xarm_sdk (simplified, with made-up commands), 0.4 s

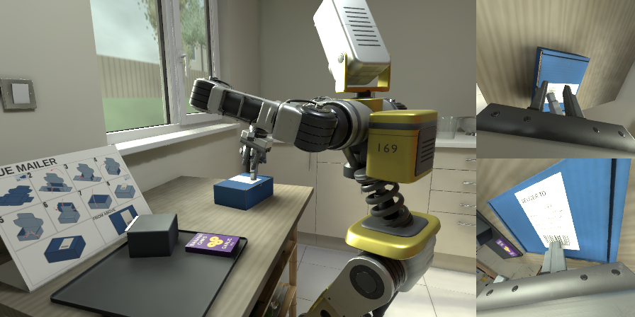R 479 -8 94, -29 41 -86, 11 -88 -46, 0. L 436 56 166, 33 8 -94, 92 20 34, 30. Base. Camera -329 790 403, 73 -65 -20, -67 -74 -3
right.set_servo_cartesian([479.0, -7.8, 94.0, -152.0, 12.1, 13.7])
right.set_gripper_position(0)
left.set_servo_cartesian([435.5, 56.4, 165.6, 160.0, -0.1, 102.5])
left.set_gripper_position(232)
base.move(0.0, 0.0, 0.0)

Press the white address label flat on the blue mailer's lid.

right.set_servo_cartesian([479.6, -8.6, 105.4, -152.1, 12.1, 13.8])
right.set_gripper_position(2)
left.set_servo_cartesian([435.4, 56.1, 165.6, 160.0, -0.1, 102.5])
base.move(-0.1, 0.0, 0.0)
